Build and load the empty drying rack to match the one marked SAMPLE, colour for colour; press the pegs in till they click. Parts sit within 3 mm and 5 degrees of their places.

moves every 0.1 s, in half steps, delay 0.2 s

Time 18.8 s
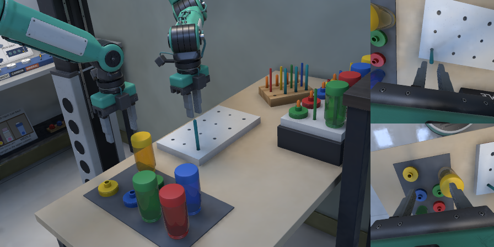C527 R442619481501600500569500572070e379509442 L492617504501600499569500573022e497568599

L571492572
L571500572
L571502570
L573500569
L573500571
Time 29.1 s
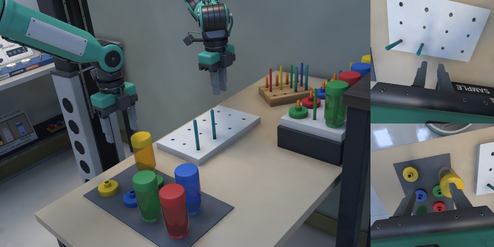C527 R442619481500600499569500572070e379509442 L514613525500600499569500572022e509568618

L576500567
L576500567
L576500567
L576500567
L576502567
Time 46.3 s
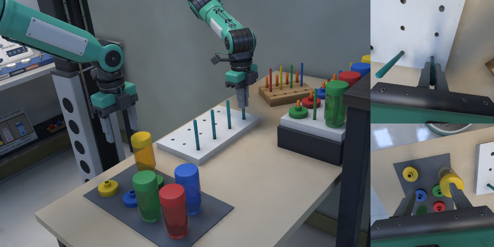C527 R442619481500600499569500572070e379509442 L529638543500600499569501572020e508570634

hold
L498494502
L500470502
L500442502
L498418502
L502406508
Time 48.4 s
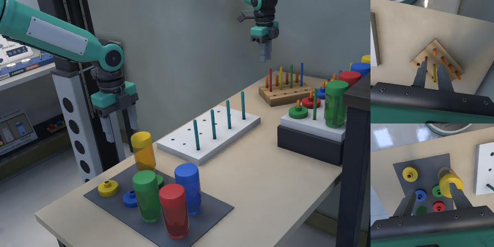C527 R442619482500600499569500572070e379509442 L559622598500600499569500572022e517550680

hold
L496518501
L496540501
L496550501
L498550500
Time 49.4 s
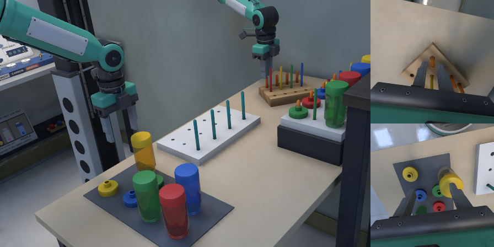C527 R442619481500600499569500572070e379508442 L559639598500600500569500572022e514556675

hold
hold
L498498500
L498498500500500500478
hold
hold
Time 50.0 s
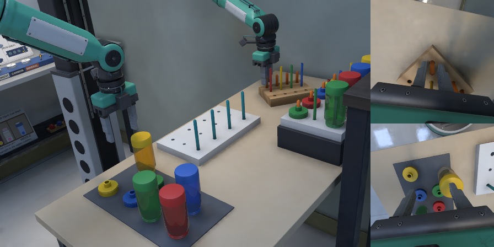C527 R442619481500600499569500572070e379509442 L559643598500600500569500572022e513557674

hold
L498494500
L498472500
L498444500
L491422496
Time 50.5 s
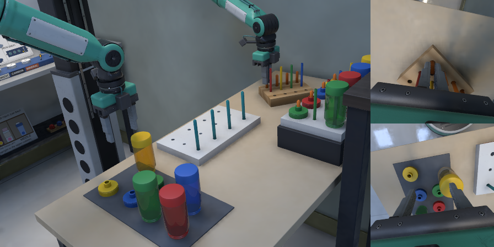C527 R442619481500600499569500572070e379509442 L559642598500600500569500572009e514557675

L479414486
L459428467
L439452449
L429474438
L424490435500500500500
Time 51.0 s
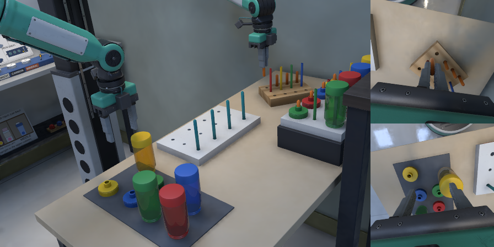C527 R442619482500600499569500572070e379509442 L552623593500600500569500572009e515554677

L424502435
L424506435
L424508435
L424510435
L424510435
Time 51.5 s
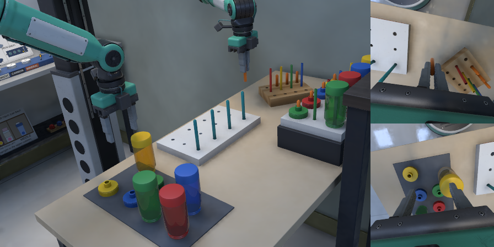C527 R442619481500600499569500572070e379509442 L532621574500600500569500572009e510564664

L424508435
L425508437
L425510437
L423510438e471522436
L424508435e471518434
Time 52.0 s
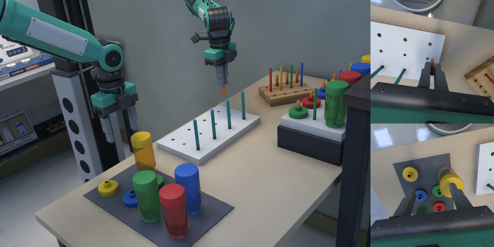C527 R442619481500600499569500572070e379509442 L511624556500600500569500572009e502573647

L426508435e467518433
L425508437e463516434
L425510437498500498500e461514434
L425512437e458510433
L425514439e458506433
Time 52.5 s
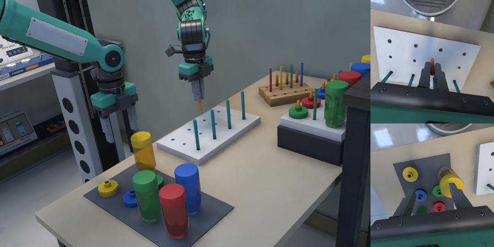C527 R442619481500600499569500572070e379509442 L490627538500600500569500572009e492577629

L429518440
L441526450
L459528465
L481518485
L494504499
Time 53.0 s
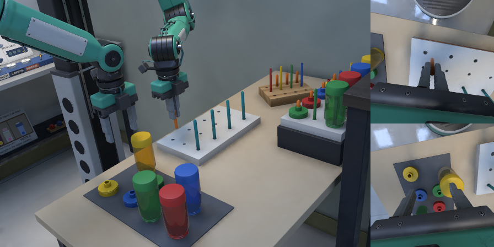C527 R442619481501600499569500572070e379509442 L471633521501600500569499572009e481578614

hold
hold
hold
hold
hold
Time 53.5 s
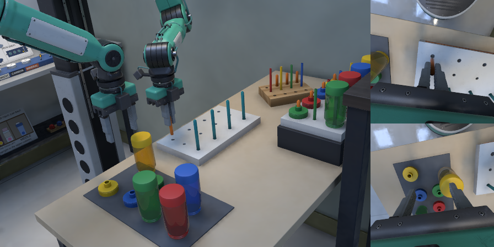C527 R442619481500600499569500572070e379509442 L470635520501600499569500572009e480578613

L501498504
hold
hold
hold
L501512504
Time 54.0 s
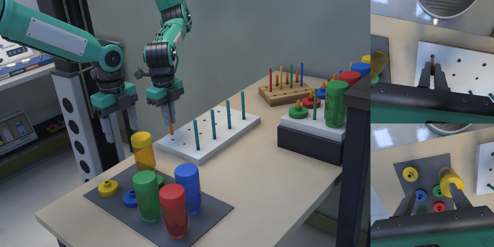C527 R442619481500600499569500572070e379509442 L470635520501600499569500572009e480578613

L501524504
L499524504
L499518504
L500518502
L500522502
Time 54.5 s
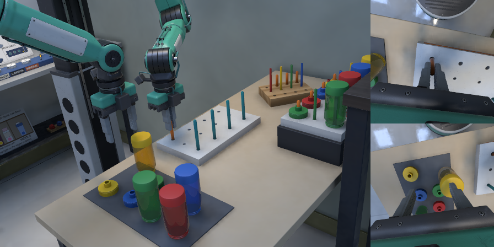C527 R442619481500600499569500572070e379509442 L470640521501600499569500572009e480579614

L500526502
L501528504
L501522504
hold
L501506504
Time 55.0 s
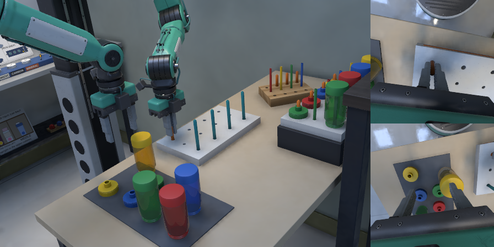C527 R442619481501600499569500572070e379509442 L470644521501600499569500572009e479579613

L501498504
L501496504
hold
hold
L501498504500500498513
hold
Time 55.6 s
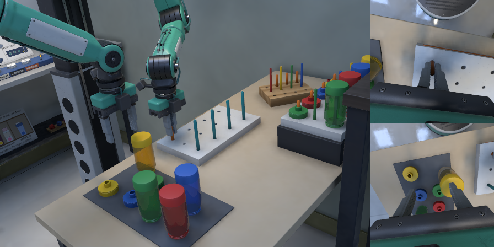C527 R442619481500600499569500572070e379509442 L470644521500600499569500572009e479579614

L500496502502500500500
hold
L498484500
L498458502
L506434509e520496506
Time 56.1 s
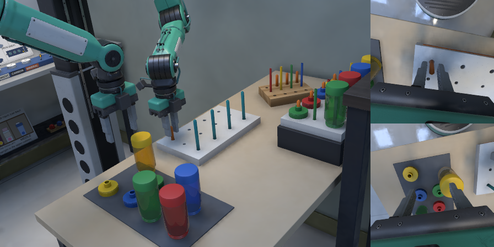C527 R442619481500600499569500572070e379509442 L470643520501600500569499572022e479579613

L520424521
L542434537
L563458553
L578476564
L582484568
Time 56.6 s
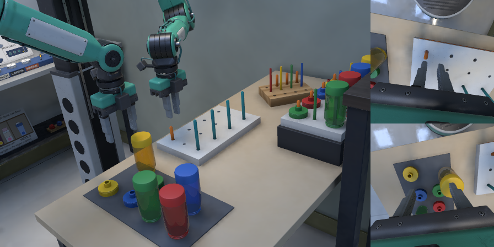C527 R442619481500600499569500572070e379509442 L477627526501600500569500572022e487578621

L581488570
L578490568e547484564
L580492568e547480562
L582490568e542478561
L580490568e538476560
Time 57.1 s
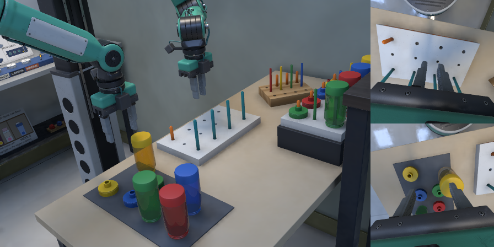C527 R442619481500600499569500572070e379508442 L499623544501600500569500572022e499574639

L578492568e536474558
L578492566
L580490566
L580490568
L580490566
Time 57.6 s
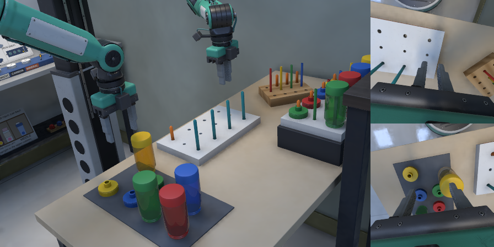C527 R442619481500600499569500572070e379508442 L522621562501600500569500572022e508567656

L580490566
L578490566
L578490566
L580492566
L578494568500500502500
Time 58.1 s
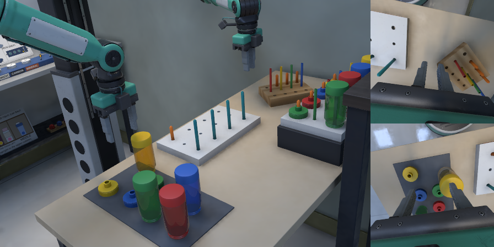C527 R442619481500600499569500572070e379508442 L544619580501600500569500572022e515558670

L578496568
L571504560
L556518546
L534518530
L513508514
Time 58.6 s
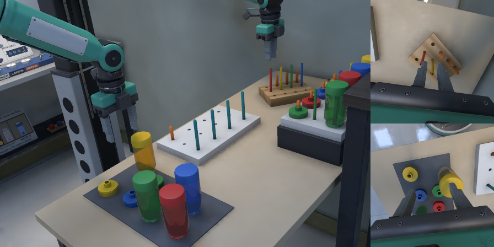C527 R442619481500600499569500572070e379508442 L567620599500600500569500572022e519550677

hold
hold
hold
L498498500
L498498498
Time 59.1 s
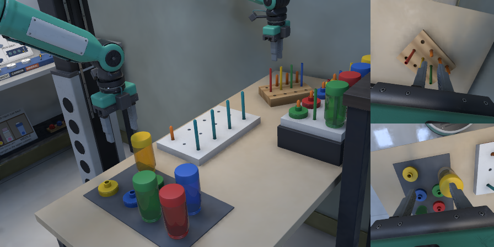C527 R442619481500600499569500572070e379508442 L569621600500600500569500572022e519550678

hold
hold
hold
L496518501
L498540498
L498550498
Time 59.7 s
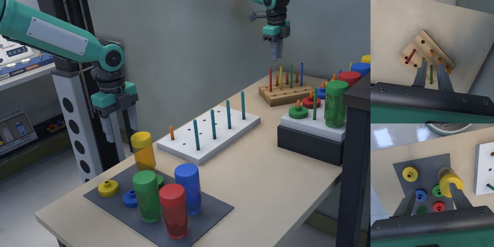C527 R442619481500600499569500572070e379508442 L569624600500600500569500572022e519550677

L500550500
L498550500
L498548502
L498544500
L498536500
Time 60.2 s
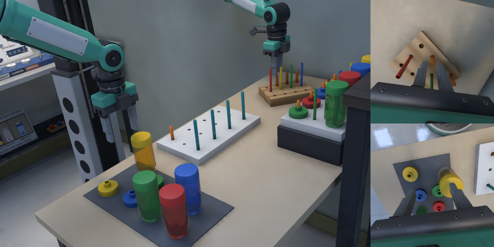C527 R442619481500600499569500572070e379508442 L569639600500600500569500572022e517555672

L498520502
hold
L498498500
hold
L498498500500500500478
hold
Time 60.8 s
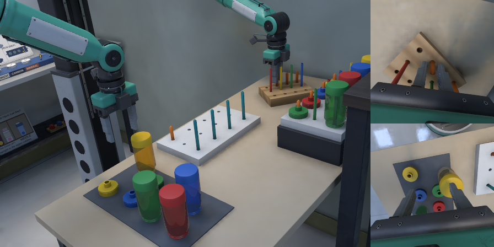C527 R442619481500600499569500572070e379508442 L569643600500600500569500572022e516557670

hold
hold
L498494502
L498470502
L498442500
L498418500
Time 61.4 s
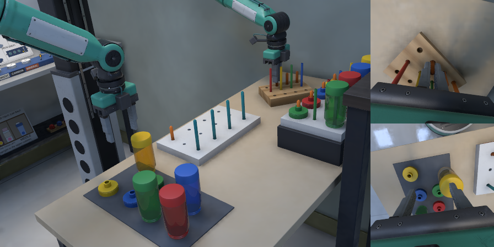C527 R442619481500600499569500572070e379508442 L569642600500600500569500572009e516556671

L496402501500500500500
L494396499
L489400494
L462428475
L436460453
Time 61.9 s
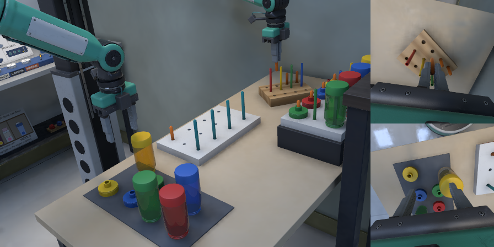C527 R442619481500600499569500572070e379508442 L568617599501600500569500572009e520549679

L419488440
L416504437
L416516437
L418520436e485536454
L419520438
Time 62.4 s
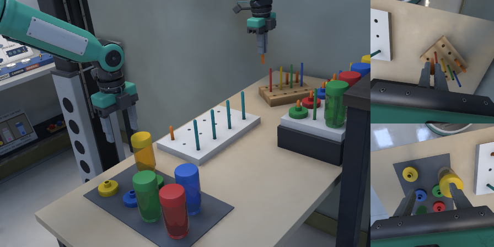C527 R442619481500600499569500572070e379508442 L549611585500600500569500572009e517556672

L419520438
L417522439
L417522439
L419522440
L419522440498500500500
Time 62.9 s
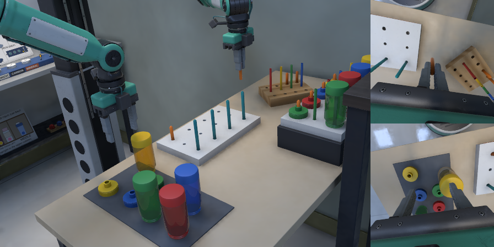C527 R442619481500600499569500572070e379509442 L527617568500600500569500572009e510566658

L419522440
L419522440
L419522440
L419524440
L421528442
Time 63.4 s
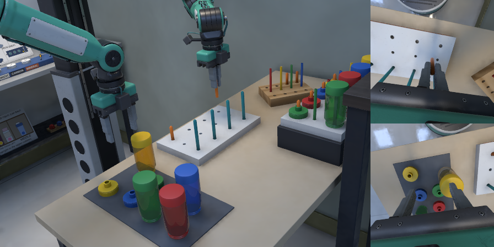C527 R442619481500600499569500572070e379509442 L504624550500600500569500572009e499574642

L424530444
L438534455
L455536470
L477522486
hold
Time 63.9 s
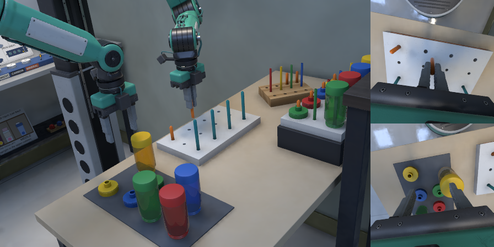C527 R442619481500600499569500572070e379509442 L485633535500600500569500572009e488578628

hold
hold
hold
hold
L501500504
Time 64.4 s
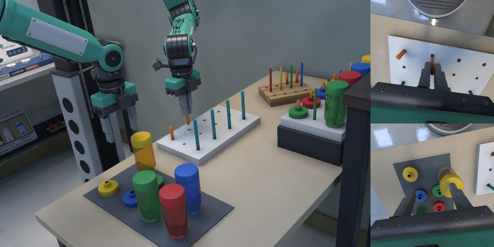C527 R442619481500600499569500572070e379509442 L483635534500600499569500572009e488579627

hold
hold
hold
L501512504e506498497
L499524504e504498497
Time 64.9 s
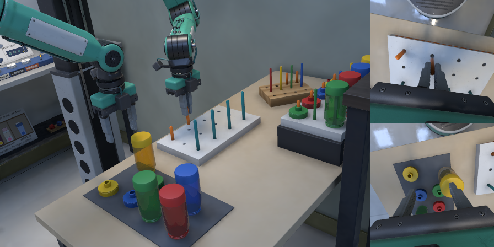C527 R442619481500600499569500572070e379509442 L483635534500600499569500572009e488579627

L498524502
L498520502
L500520502
L500520502
L501524504
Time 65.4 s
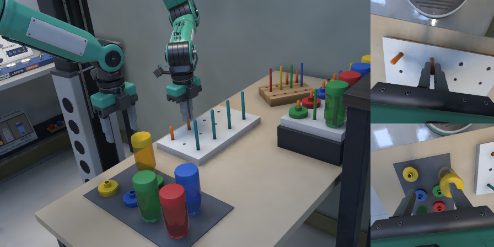C527 R442619481500600499569500572070e379508442 L483642534500600500569500572009e488579627

L501528504
L501522504
hold
L501504504
L501498504
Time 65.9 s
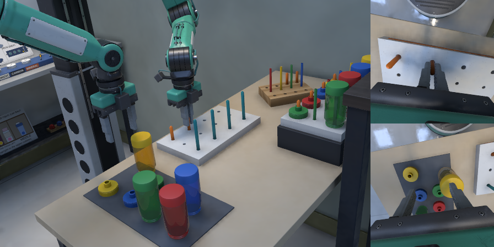C527 R442619481501600499569500572070e379509442 L483644534500600499569501572009e487579627

L501496504
hold
hold
L500496502500500498513
hold
